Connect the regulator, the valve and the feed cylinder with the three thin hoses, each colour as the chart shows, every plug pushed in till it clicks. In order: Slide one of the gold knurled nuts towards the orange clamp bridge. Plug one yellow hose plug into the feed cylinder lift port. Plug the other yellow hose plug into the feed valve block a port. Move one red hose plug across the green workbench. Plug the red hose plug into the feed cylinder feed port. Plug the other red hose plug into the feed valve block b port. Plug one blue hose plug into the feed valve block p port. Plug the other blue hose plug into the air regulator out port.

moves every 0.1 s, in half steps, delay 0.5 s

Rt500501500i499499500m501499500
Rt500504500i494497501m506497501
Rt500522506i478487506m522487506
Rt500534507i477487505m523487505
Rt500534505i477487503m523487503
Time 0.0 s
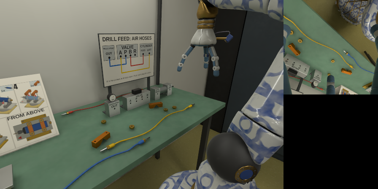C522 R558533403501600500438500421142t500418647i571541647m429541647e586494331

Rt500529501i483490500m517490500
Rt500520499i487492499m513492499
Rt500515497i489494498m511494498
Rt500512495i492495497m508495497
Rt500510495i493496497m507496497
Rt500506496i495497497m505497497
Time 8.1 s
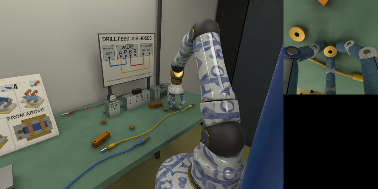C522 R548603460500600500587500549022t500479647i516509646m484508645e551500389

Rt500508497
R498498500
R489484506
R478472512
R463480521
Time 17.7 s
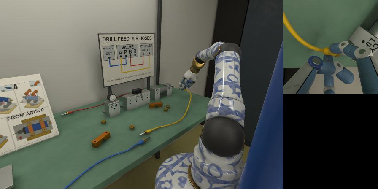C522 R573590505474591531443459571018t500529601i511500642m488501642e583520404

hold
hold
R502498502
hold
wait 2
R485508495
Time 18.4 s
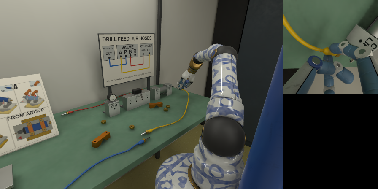C522 R571591507474591532442459571018t500528602i511500642m488501642e581523406

R470514489
R459518489
R460518491
R467514498
R474506503
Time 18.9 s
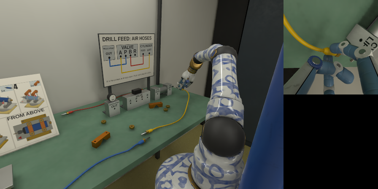C522 R571591507474591532442459571018t500529601i511500642m488501642e581523407

R487502504
hold
hold
hold
hold
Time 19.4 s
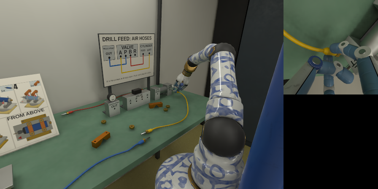C522 R562595506474591532442459570018t500528602i511500642m488501642e578520406

R499498504
R495498509498500500500
R490498510496500499500
R488498510498500500500
R486498515510500508500
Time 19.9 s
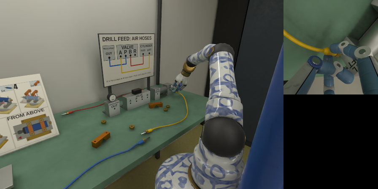C522 R561596506474591532442459570018t500529601i511500642m488501642e577521406

R487500517519500517500
R485496517517500513500
R481496520507500505500
R476498525500500500500
R480500524
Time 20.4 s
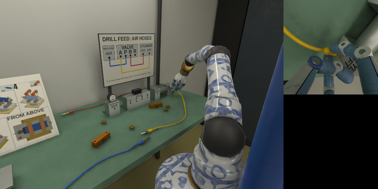C522 R559595508474591532443459571018t500528602i511500642m488501642e576523409

R478498524500500500500
R478500522
R479500522
R479500520t500500501
hold
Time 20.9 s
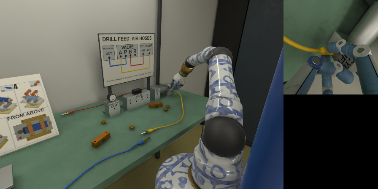C522 R556595513468587538446450568020t500529601i511493639m488495639e577524409

R491500506t500500499
R499500496
R508500486
R513500481i480505490m521505490
R515498481
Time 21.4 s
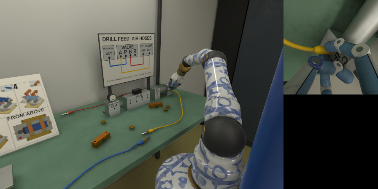C522 R553595516469587538445451568023t500528602i512490638m488491638e574528412

R510498486
hold
R505496493
hold
Rt500500502i499501497m504501496
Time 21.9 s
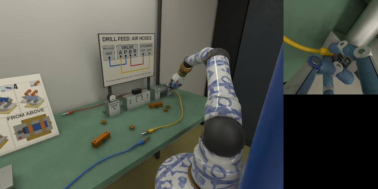C522 R554595514468587538446450567019t500529601i511501642m488501642e576525409

Rt500500501i509505498m491505498
Rt500500499i510505498m490504498
Rt500500499i510504498m490503498
R500500500i510507503m492506503
Rt500500501i504505505m497505505
Ri499503504m502503504
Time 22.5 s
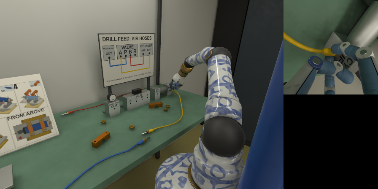C522 R555595513468587538446450568020t500528602i511504641m487505642e577524409

Rt500500501i498501504m502501503
Rm502500502
hold
hold
Ri500500501
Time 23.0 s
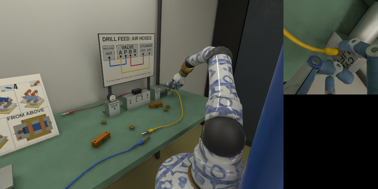C522 R556595512468587538446450568039t500529601i524512643m476512644e577524408

hold
R502494498
R508470486
R513446469500498500500
R506434440500488498500
R493438416498476498500
R474458399498468498500
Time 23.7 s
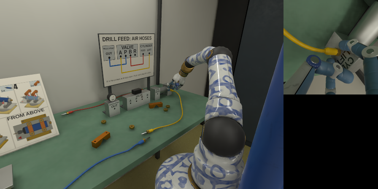C522 R556595512468587538446450568037t500529602i522512647m478512646e577524409

R458484390498460498500e517450434
R449500385496456499500
R450502387495452497500
R448504387495448497500
R445504386495446497500
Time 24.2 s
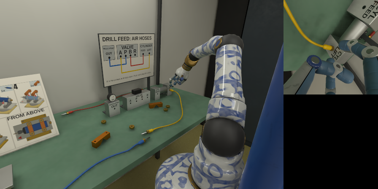C522 R556581498465587535438451561037t500529602i522512647m478512646e579513398

R446504388498446498500
R446504388498446498500
R448504387497446496500
R447504385497446496500
R445504386497446496500e481480463
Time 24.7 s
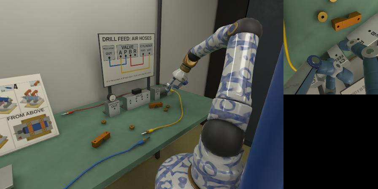C522 R541581465457589515416454528037t500529602i522512647m478512646e580499380

R445504386497448496500
R446504388500452498500
R446506388500456498500
R448514391500460498500
R454526402498466498500
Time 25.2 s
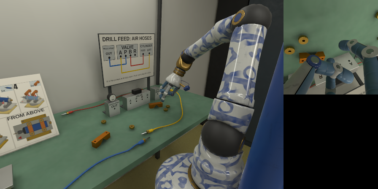C522 R526582435458590494411457486037t500529602i522512647m478512646e575492368

R470540432498478500500
R484544464498488502500
R495530485
hold
hold
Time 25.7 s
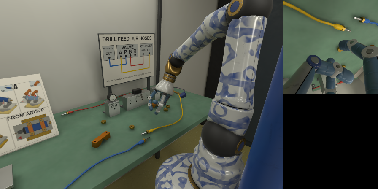C522 R514585410465592481420460456037t500529602i522512647m478512646e564487357

hold
hold
hold
R496520503500502498500
R492542503
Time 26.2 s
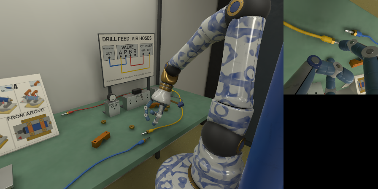C522 R511592402466591478424459450037t500529602i522512647m478512646e564487359

R494548503500502500500
R498540500
R500530500
R500522500
R500512500
R500504500
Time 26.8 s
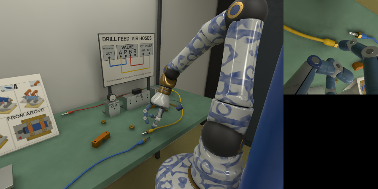C522 R510598403466591477423459451037t500529602i522512647m478512646e567489364

hold
hold
Ri491495500m509496500
Ri483490493m517491494
Ri481489490m519490491
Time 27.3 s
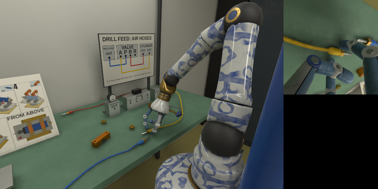C522 R510604403466591478423459451037t500529602i522512647m478512646e570492371

Ri481489488m518489488
Ri481492487m519491487
Ri480495487m519493487
Rm519496488
Ri481498488
hold
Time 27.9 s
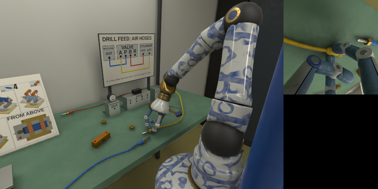C522 R510604403466591478423459451019t500529602i511504643m489504643e570492371

hold
hold
R499468508502510500500
R497438519502522500500
R491434530500538500500
R487446543498550502500
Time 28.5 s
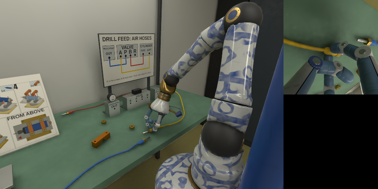C522 R509604403466591478423459451018t500529602i511500642m488501642e570492371

R484460549498556502500
R482472548500558500500
R478482549500556500500
R474490547500556502500
R470496546500556502500
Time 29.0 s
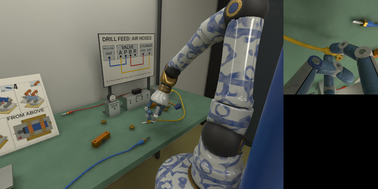C522 R508593408462592486414460467018t500529602i511500642m488501642e564488360

R468500546500558500500
R466506547500558500500
R465514545502558500500
R461522545502556500500
R457528546502554500500
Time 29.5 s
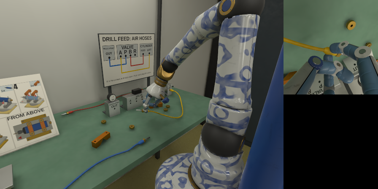C522 R503588421460591506410459514018t500529602i511500642m488501642e557486355

R461532543502546502500
R466530536502536502500
R481518520502520500500
R493508507
hold
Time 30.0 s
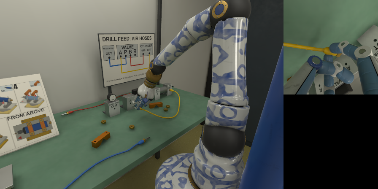C522 R494591434468592525428460557018t500529602i511500642m488501642e556488363

hold
R508498513
R515496526498502498500
R516496534
R510498535498500498500
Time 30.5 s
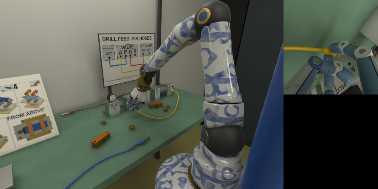C522 R488596441474591532442459571018t500529602i511500641m489501642e548491371

R505498528
R498500521
R498498511
R499498504
hold
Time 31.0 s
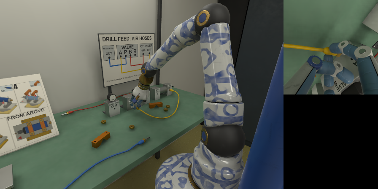C522 R491596446475592531443460572018t500529602i511500641m489501642e549492374

hold
R494502503
R491502506
R489500508497500496500
R493496505493500495500
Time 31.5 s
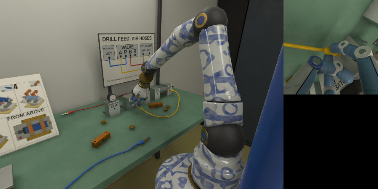C522 R491595450475592531442461571018t500529602i511500641m489501642e550493377

R490494504493500493500
R490494504495500497500
R490498510514500512500
R488500514529500525500
R487496517524500520500
R481496522
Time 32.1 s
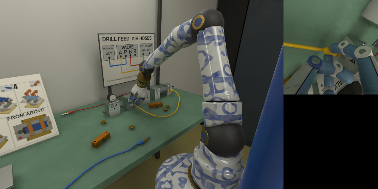C522 R489595451477593529441463572018t500529602i511500642m488501642e548495380

R478498524500500500500
R480498524
R480500524
R480498524
R480500524
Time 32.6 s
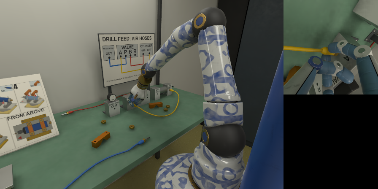C522 R486594454468586539446450567019t500529602i511496640m488496640e548494379

R481500522
R488500514
R494500509
R502500498t500500499
R510500488
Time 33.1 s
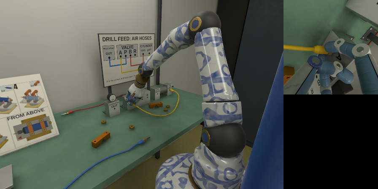C522 R483594457469587538445451568024t500529602i511490637m488490637e547496382

R515500483
R515500481
R510498486
hold
R505498495t500500501
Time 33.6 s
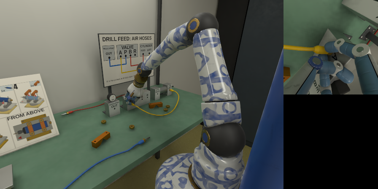C522 R482594459469587538445451568022t500529602i511492638m488492639e546496382

Rm520495487
Ri499502497m501501497
Ri509505498m491505498
Rt500500499m490504498
Ri510504498m489505499
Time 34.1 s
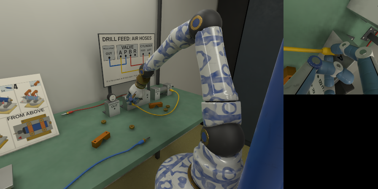C522 R484595456468587539445450567019t500529601i511503642m488502643e547495380

Ri509507503m492506503
Ri504505505m497505505
Rt500500501i499503505m502503505
Ri499501504m502502503
Rm502501502
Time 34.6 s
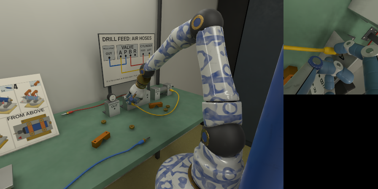C522 R485594455469587539445450567029t500529602i517507640m481506640e548494379

Ri500500502
hold
hold
R510472476
R516444451
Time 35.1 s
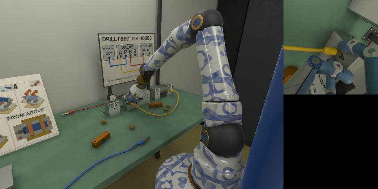C522 R485594456469587539445450567037t500529602i522512646m478513646e548494379

R499432427499502504500
R467440416495506509500
R432458414496508511500
R408474417494508513500
R395486421495508517500
R393488425495510517500
R389492434495510519500
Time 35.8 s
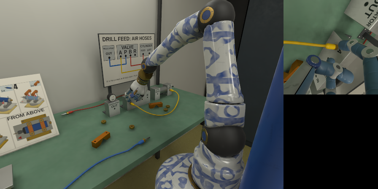C522 R486585446468586539447449568037t500529602i522512647m478513647e550489368

R384498453495510519500
R381510495496510521500e442524553
R382520531496510521500
R386528557497510519500
R390530566499510518500
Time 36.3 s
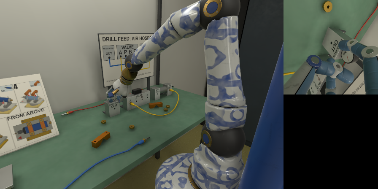C522 R462578426460583539459446574037t500529602i522512647m478513647e544487358

R392530570499510516500
R394532569500508514500
R396532567502504510500
R400532564
R420528555
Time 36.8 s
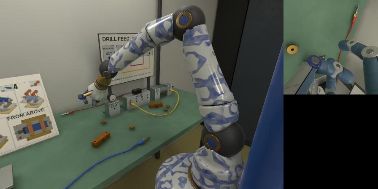C522 R431581426451577540475443579037t500529602i522512647m478513647e528495371

R440522541
R470510524
R492502514
hold
hold
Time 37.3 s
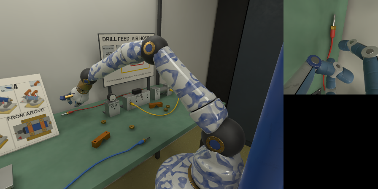C522 R403590443447573542484443580036t500529602i522512647m478513647e507516385

R500500502
hold
R498498502
hold
hold
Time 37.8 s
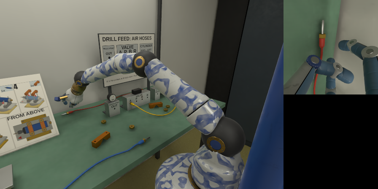C522 R395592449446573543485442580037t500529602i522512647m478513647e500525389

hold
R495518507
R490536512
R488544512
R493538507500500502500
